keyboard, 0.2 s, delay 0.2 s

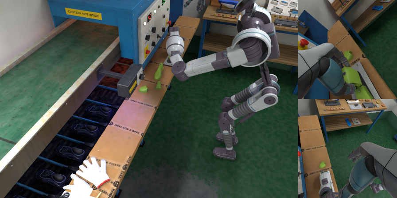R 343 783 1944, -44 90 2, 82 39 42, 119, tips 21 -14 152, 30 130 154, 6 130 155. L 234 1185 2003, -15 99 7, -36 1 -93, 56, tips 21 -20 153, 30 -96 154, 6 -96 155. Base. Camera 1274, 0 67 74, 100 0 0

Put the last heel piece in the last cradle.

L> f2 x15
